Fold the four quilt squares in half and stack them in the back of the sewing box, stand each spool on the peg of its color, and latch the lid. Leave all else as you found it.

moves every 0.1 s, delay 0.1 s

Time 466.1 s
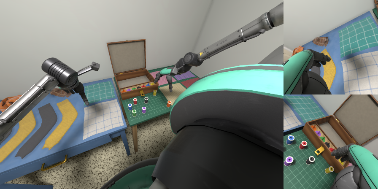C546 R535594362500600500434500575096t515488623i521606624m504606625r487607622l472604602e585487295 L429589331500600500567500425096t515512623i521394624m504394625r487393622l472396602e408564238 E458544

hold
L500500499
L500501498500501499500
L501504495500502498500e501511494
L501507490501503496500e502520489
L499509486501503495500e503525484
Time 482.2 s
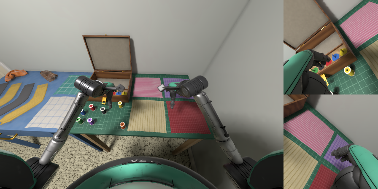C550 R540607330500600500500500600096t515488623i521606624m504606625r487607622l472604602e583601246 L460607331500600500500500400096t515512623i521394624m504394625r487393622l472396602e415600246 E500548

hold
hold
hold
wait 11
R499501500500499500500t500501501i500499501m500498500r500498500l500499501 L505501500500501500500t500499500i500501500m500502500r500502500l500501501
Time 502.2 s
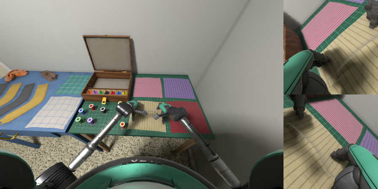C550 R533652328496600500481499598096t515487623i521601626m504607624r488607621l472603603e580604229 L490652334503600501477502403096t515513623i521396625m504394625r487393622l472397603e430606242 E500548

R500504500i501505498m500499501 L500504500
hold
Rm500499502
Rt501501501i500504499 L500504500
Lt501499500
Rm500499501
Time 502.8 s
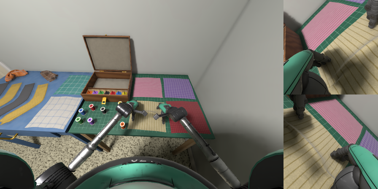C550 R533652328496600501481498598096t515487623i521605625m504606625r488607621l472603603e580604229 L490652334503600502477502403096t515513623i521396625m504394625r487393622l472397603e430606242 E500548

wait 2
Lm501500501
hold
Lt500499500
Rt500501500 Lt500498500
Lt500498500
Lt500497500
Lt500497501
Rt500504502i500497501r500499500l500499501 Lt500496502i499500500r500501500l500501501
Rt500509502i500491501m500494500r500494500l500495503 Lt500486503i500506501m500506501r500506500l500505503
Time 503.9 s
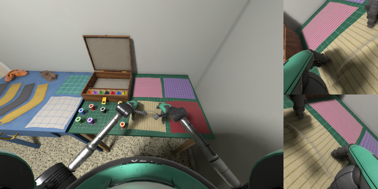C550 R533652328496600501481498598096t515488623i521606624m504606626r488607621l472603603e580604229 L490652334503600502477503403096t515510623i521396625m504394625r487393622l472397603e430606242 E500548

Rt500514502i500486501m500488500r500488500l500491505 Lt500483501i500511500m500512500r500512500l500509505
Rt500514501i500488500r500488500l500492504 Lt500485501i500512500l500508504
Ri500489499m500500501r500488500l500490504 L500505500t500500501i500510499m500512500r500510499l500510504
Ri500496500r500489500l500495502 Lt500496501i500499500m500502501r500505500l500501501
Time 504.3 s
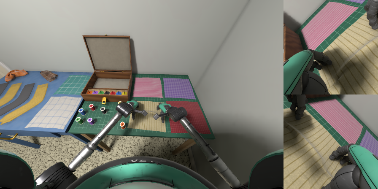C550 R533652328496600501481499598084t515498624i521590625m504603625r488594622l472594608e580604229 L490652334503600501477502403083t515502624i521409625m504399625r487405622l472406608e430606242 E500548

Ri500495500r500495500l500496501 Lt501479500i500506501m500505501r500503500
Rt501504501i500495500m500495500r500501500l500501500 L499505499t502464497i500513501m500508501l500499499
Rt501521502i500484499m500488500r500499500l500499500 L499504500t503456493i500520499m501512500
R500504501t502537498i499479497m500483500l500498500 Lt503460492i500517498m501512500r500502500l500501500
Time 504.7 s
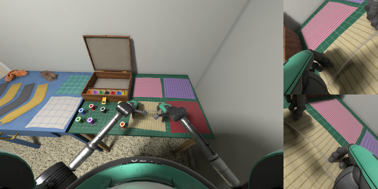C550 R533652329496600500481499598078t514499625i521583625m504603625r488588622l472590609e580604230 L490651334503600500477501403061t515487625i521418626m504404626r487409622l473410609e430606243 E500548

Rt503540496i499481497m500485500 Lt502474491i500519496m500519498r500508500l500504500
Rt503538494i500488497m500487500r500496500l500497500 Lt500494499i500512498m500518499r500513500l499509500
R501504501t503532491i500490498m500488499r500492500l500493500 Lt499506503i500504499r500516500l499512499
Ri500486498m500482498r500487500l500488500 L499504499t499511505i500499501r500515500l499512498
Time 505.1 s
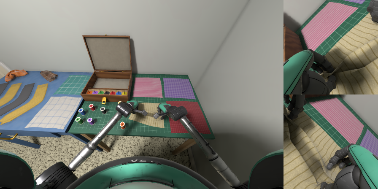C550 R533652328496600499481500598024t516536622i520561622m504588625r488584622l472585609e580604230 L490652334503600501477502403011t517454618i521438623m504420624r487419622l473420611e430606242 E500548

Rt500498500i500492501m500485500r500484500l500485500 L499505499t499510504m500506500r500511500l500508499
R501503498t499491503i500496501r500485500l500485500 Lt499508503i500498502
R500503498t499492503i500497501m500494501r500488500l500488500 Lt499506502i500497501m500504501l500502500
R500505498t499492502i500499501m500494500r500492500l500492500 L499505497t499505501r500501500l500502500
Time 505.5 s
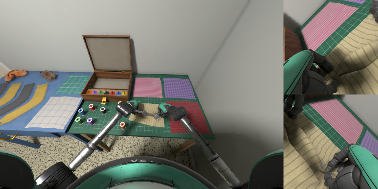C550 R533652328496600500481499598013t516536621i520553623m504577625r488565622l472567609e580604229 L490652334504600502477502403022t516466623i521436624m504422624r487432622l473430609e430606242 E500548

Rt499493502i500500501 Lr500501500
Ri500501501r500497500l501498500 Lt500504501
Rt500496501 Lt500504501
Rt500497501m500495500l500499500 L499505497i500499500
Rt500496501l500499500 Lt500504501
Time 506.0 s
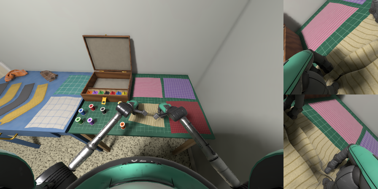C550 R533652329496600501481499598021t515529623i521553625m504576625r488558622l472561609e580604229 L490651334504600502477502403026t515469623i521433625m504422625r487434622l472432609e430606242 E500548

Ri500501500
R501505497l500499500 Lt500504501
hold
Rt500496501
Li500499500
hold
Ri500500501
L499505497
Rr500499500
Rm500495500
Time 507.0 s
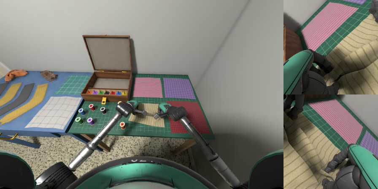C550 R533652329496600501481499598022t515528624i521554626m504576625r488557622l472560609e580604230 L490651334504600502477502403027t515469623i521432625m504421625r487434622l472432609e430606242 E500548

Rl500499500
Rt500493502i501505502m500499501r499505501l499504501 Lt499508502i500496502m499500501r500496501l500496501
R501505497t499479503i501526504m500512502r499520504l498519501 L499504497t499523503i500482503m499488502r500483502l499484500
Rt500468501i501542501m500526501r500536503l499538496 Lt500534502i500469501m500476501r500465501l499475498
Rt500464498i500546497m500527499r501536500 Lt500537499i500466498m500476500r500472500l500476495
Rt500465494i499539493m500524497r501524498l501520494 L499506499t501537495i500478496m500482498r500482498l501484495
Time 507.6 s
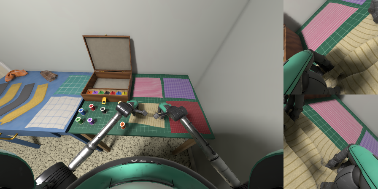C550 R533652329496600500481499598061t515512627i521583629m504593627r487585626l470588609e580604230 L490651335504600501477502403065t515486627i521408628m504404627r487408624l471410609e430606243 E500548

Rt500470492i499525492m500516497r500515497l502511495 L499505498t501533491i500492497m500493498r500490498l501491496
Rt500479492i500515494m500515497r500509497l501507496 Lt501527490m500497499l500491496
Rt500497499i500501500m500514498r500505498 L500504499t500505498r500496499
R500503501t500507503i501495502 L500504501t499493503
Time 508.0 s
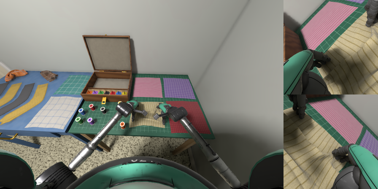C550 R534653328496600500481499598096t515477619i521612622m504610624r487606622l472604603e580604230 L490652334503600501477502403096t516523618i521395624m504393625r487394622l472397603e430606242 E500548

Rt500510504 Lt499489505
Ri500497501m501502500
R500503501t500504501m501500500
R500503501m501499501
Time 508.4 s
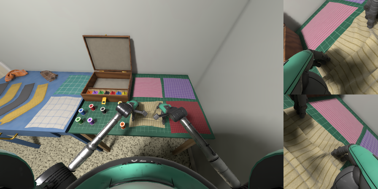C550 R534653328496600500481499598096t515485622i521606624m504613624r487607622l472604602e580604229 L490652334503600501477502403096t515513623i521394624m504394625r487393622l472397603e430606242 E500548

Rt500503501m500498501 Lm500500501
Rt500504501m500496501
Rm500495501 Lt501498500
Rm500495502
Rm500494502 L500503500t500499500
Rt499503501m500493502
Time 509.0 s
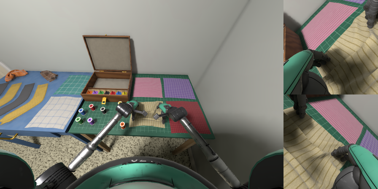C550 R533653328496600500481499598096t515488623i521606624m504611624r487607622l472604602e580604230 L490652334503600502477502403096t515512623i521394624m504394625r487393622l472397603e430606242 E500548

Rt500503501m500492502
R500504499t500504501m500492502
Rm500491502 Lt500501500
Rt500504501m500490502 Lm501499501
Rt500504501
Rt500505501m501489502
R500503499m501489502
Rt500503500m501488502 L500503500
R500504499t500501500 Lm500498500
hold
Rm500490501
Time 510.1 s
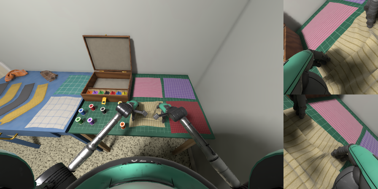C550 R533652329496600501481499598096t515492623i521606624m504606625r487607622l472604602e580604229 L490651334503600502477502403096t515513623i521394624m504394626r487393622l472397603e430606242 E500548

hold
hold
Rm500491502
Rt501500500
hold
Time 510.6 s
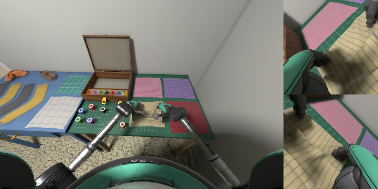C550 R533652329496600501481498598096t515492623i521606624m504605625r487607622l472604602e580604229 L490652334503600501477502403096t515513623i521394624m504394625r487393622l472397603e430606242 E500548

Rm500492501
Lm500498499
hold
R501504498m500493501
hold
hold
Lt500499500
hold
Rm500494502 Lm500498501
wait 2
Rt500498500m499494501
Rt500496500 Lt500501500
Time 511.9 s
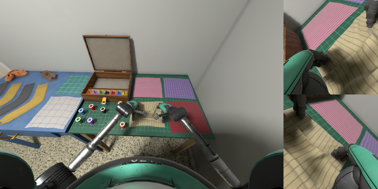C550 R533652328496600501481498598096t516491623i521606624m504606626r487607622l472604602e580604229 L490652334503600501477502403096t515512623i521394624m504394625r487393622l472397603e430606242 E500548

hold
hold
Rt499499500
R501502499 L500500500
R501497499 L500495500
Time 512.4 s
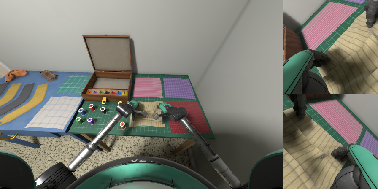C550 R533652328496600501481499598096t515487623i521606624m504606626r487607622l472604602e580604229 L490651334503600501477502403096t515513623i521394624m504393626r487393622l472397603e430606242 E500548

R501492499l500499501 L500490501
R500488499m500499500 L500487501m500501499
R500489499m501505499l501500500 L500489500
R500494500l500501500 Lm500502500
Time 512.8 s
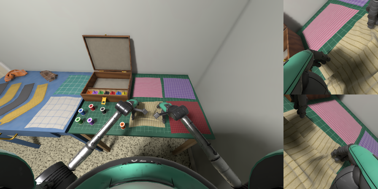C550 R533648328496600499481500598096t514487623i521606624m504602626r487607622l472604603e580604229 L490647334503600500477501403096t515513623i521394624m504393625r487393622l472397603e430606242 E500548

Rm500504499
L500500500
hold
Rt501503501i500499501 Lt500497501i500501501r500501500l500501501
R500499499t501508502i500490502m500494500r500494500l500496502 L500499499t500488502i500512502m500506500r500506500l500505503
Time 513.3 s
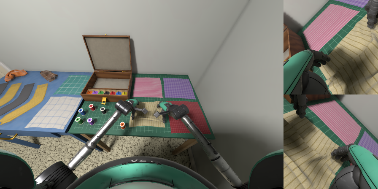C550 R534648328496600499481500598096t515488623i521606624m504606625r487607622l472604602e580604230 L490647334503600500477501403096t515513623i521394624m504394625r487393622l472397603e430606242 E500548

R499498498t500513501i500484501m500488500r500488500l501491505 L500498498t500483502i500517502m500511500r500511500l500509505
R499497497t500513501i500490500m500488500r500489500 L500497496500501500500m500512500r500511500l500508504
R499496495500499499500t500509500i500496498m500488500r500489500 L500496493t500490500i500509500m500512500r500511500l500510504
R499495494500498499500i500495499m500489500r500489500l500493503 L499496491500502500500t500498500i500503500m500512500r500511500l500505502
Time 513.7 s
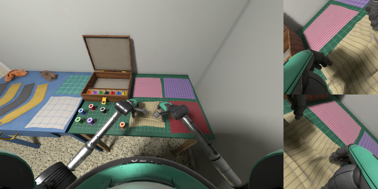C550 R533647327497600499481500598076t515501625i521591626m504594625r487595622l472596606e581603229 L490646332503600500476501403073t515496625i521411626m504406625r487405622l472406608e429606241 E500548

R498495493i500496500m500495500r500495500l500491503 L499497491500502500500t500497500i500503500m500505500r500505500l500504501
R497496493500499500500t500502498i500495500m500496500r500495500l500496502 L500497491500502500500t500501500i500498500m500501500r500505500l500503500
R498498493500498500500t500501500l500496500 L500497490500502500500t500491500i500503500m500500499
R498498493500498500500t500515500i500490499m500494499r500498500 L500499490t500500499i500501500m500502500
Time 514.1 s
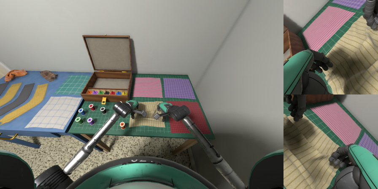C550 R532645324497600499479500598065t515505624i521586625m504586625r488586622l472589609e582603227 L490644328503600500474501404065t515493625i521413626m504413625r487414622l472413609e427606239 E500548

R498499493t500504500i500499500m500499500 L500500490500501500500t500498499i500502499
R498501493500499500500t500511499i500495500m500497500 L499501490t500491499i500505499m500505500
R498502492t500496499i500504500m500502500 L499502488500501500500t501477497i500512499m500508499
R498503493t500496500 L500503490t500502500i500499500m500499500
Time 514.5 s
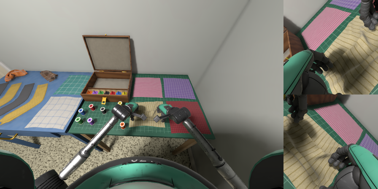C550 R531645321497600499477500597051t515515624i521581625m504582625r488585622l472587609e582603225 L489644324503600500472501404053t515485624i521418625m504417625r487415622l472413609e425606235 E500548

R498504494m500502500 L500504492m500497500
R498506496 L500506496
R499508499 L500507498i500498500m500499500
R500509500 L500508500
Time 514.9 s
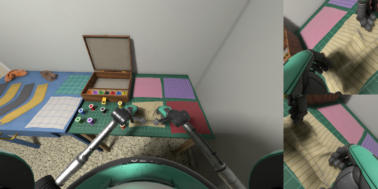C550 R531647319497600499477500597059t515510624i521584625m504584625r488585622l472587609e582603223 L489647321503600500472501404059t515490624i521416625m504416625r487415622l472413609e425606233 E500548

R500508500 L500508500
R500507500 L500507500
R500506500 L500506500
L500504500
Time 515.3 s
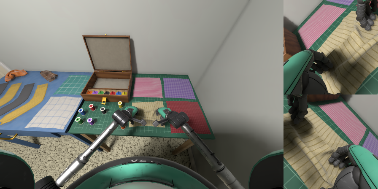C550 R531651319497600499477500597059t515509624i521584625m504584625r488585622l472587609e582603223 L489650321503600500472501404060t515490624i521416625m504416625r487415622l472413609e425606232 E500548

R500501500
hold
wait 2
R500501500 L500500500
R500502500 L500501500
